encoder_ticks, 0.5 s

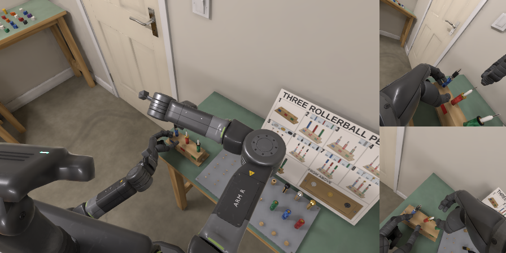R joints 100 20 -92 97 58 -94 97, 541 -49 157, 0 0 -100, 93 -37 0, 25, tips 15 27 124, 23 67 125, 6 67 125, -10 40 64, -22 39 58. L joints 17 9 -44 109 -41 -58 133, 524 5 58, 73 -61 -30, -64 -77 1, 30, tips 15 -24 125, 24 -69 126, 6 -69 126, -10 -41 65, -22 -39 59. Torso joints 243. Base. Camera 17 -259 868, 57 21 -79, 29 -96 -5
3184,2271,999,3148,2704,975,3156,25,15,27,124,23,67,125,6,67,125,-10,40,64,-22,39,58,2237,2147,1549,3291,1580,1389,3557,30,15,-24,125,24,-69,126,6,-69,126,-10,-41,65,-22,-39,59,243,0,0,2048

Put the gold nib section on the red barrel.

3156,2527,986,3359,2675,1162,2926,25,14,27,124,23,67,125,6,67,126,-10,40,65,-22,39,59,2268,2064,1515,3212,1530,1374,3573,31,15,-24,125,24,-70,126,6,-69,126,-10,-41,66,-22,-39,60,244,0,0,2048
